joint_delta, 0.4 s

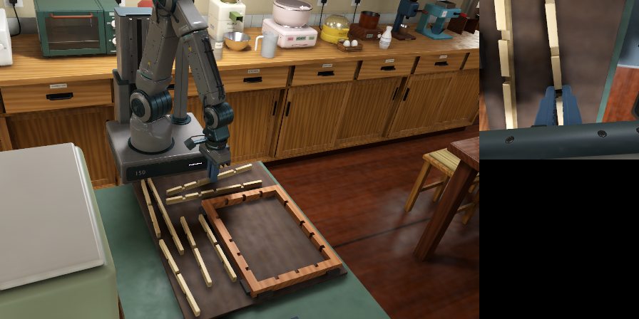R joints -28 9 -6 138 1 33 100, 355 120 829, 0 0 -100, -98 -19 0, 8. Torso joints 405. Base. Camera 1312 -317 1627, -72 40 -56, 41 91 12

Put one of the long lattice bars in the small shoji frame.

R505475505435494588441492 B500500500
